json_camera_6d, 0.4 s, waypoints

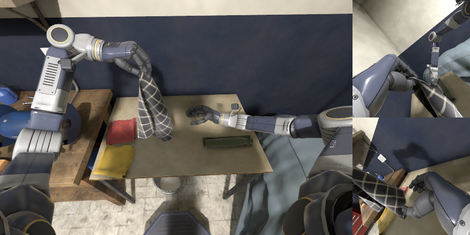R 70 0 677, -94 34 0, -26 -74 62, 50, tips 15 14 124, 21 80 125, 4 79 125, -12 80 122, -28 82 110. L -97 -142 461, 62 51 60, -78 38 49, 0, tips 14 -40 125, 22 -51 126, 2 -48 126, -12 -47 122, -27 -49 110. Base. Head -3 50. Camera 1505, 0 -64 -77
{"right": {"position": [0.070, 0.000, 0.677], "rotation": [-0.208, -0.589, -0.781, -0.263, -0.736, 0.624], "gripper": 0.050, "thumb": [0.015, 0.014, 0.124], "index": [0.021, 0.080, 0.125], "middle": [0.004, 0.079, 0.125], "ring": [-0.012, 0.080, 0.122], "little": [-0.028, 0.082, 0.110]}, "left": {"position": [-0.097, -0.142, 0.461], "rotation": [-0.022, 0.771, -0.637, -0.785, 0.381, 0.489], "gripper": 0.000, "thumb": [0.014, -0.040, 0.125], "index": [0.022, -0.051, 0.126], "middle": [0.002, -0.048, 0.126], "ring": [-0.012, -0.047, 0.122], "little": [-0.027, -0.049, 0.110]}, "base": [0.000, 0.000, 0.000], "head": [-0.054, 0.872]}

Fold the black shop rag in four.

{"right": {"position": [0.070, 0.000, 0.677], "rotation": [-0.208, -0.589, -0.781, -0.263, -0.736, 0.624], "gripper": 0.050, "thumb": [0.015, 0.014, 0.124], "index": [0.021, 0.079, 0.125], "middle": [0.004, 0.080, 0.125], "ring": [-0.012, 0.080, 0.122], "little": [-0.028, 0.082, 0.110]}, "left": {"position": [-0.097, -0.142, 0.460], "rotation": [-0.022, 0.771, -0.637, -0.785, 0.381, 0.489], "gripper": 0.000, "thumb": [0.017, -0.064, 0.115], "index": [0.020, -0.037, 0.120], "middle": [0.004, -0.040, 0.122], "ring": [-0.012, -0.048, 0.122], "little": [-0.027, -0.050, 0.110]}, "base": [0.000, 0.000, 0.000], "head": [-0.055, 0.871]}
